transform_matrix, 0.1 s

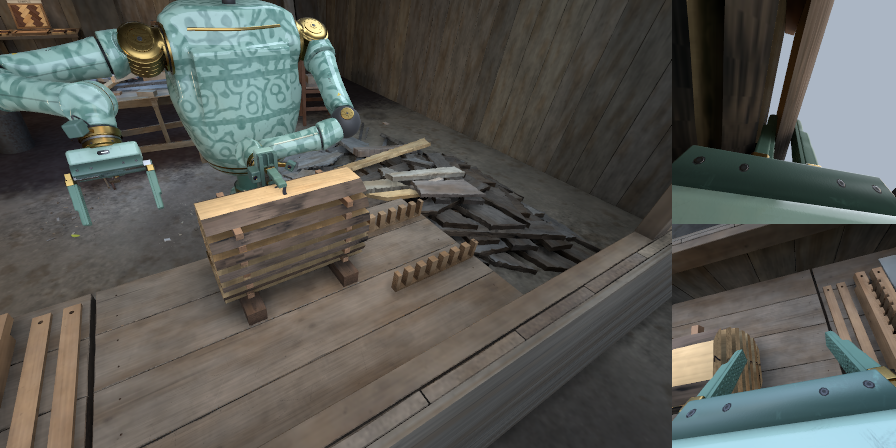R 458 -381 305, 65 -3 -76, -5 -100 0, 110. L 469 -67 265, 100 -3 0, 0 0 100, 20. Base. Camera 1082 -316 671, -66 44 -61, 53 85 3
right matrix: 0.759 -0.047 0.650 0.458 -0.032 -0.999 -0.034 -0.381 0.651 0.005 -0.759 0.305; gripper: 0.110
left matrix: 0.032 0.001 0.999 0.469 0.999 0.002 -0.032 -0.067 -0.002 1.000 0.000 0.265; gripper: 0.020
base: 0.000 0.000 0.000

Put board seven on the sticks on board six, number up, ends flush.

left matrix: 0.032 0.012 0.999 0.469 0.999 0.007 -0.033 -0.067 -0.007 1.000 -0.012 0.265; gripper: 0.030
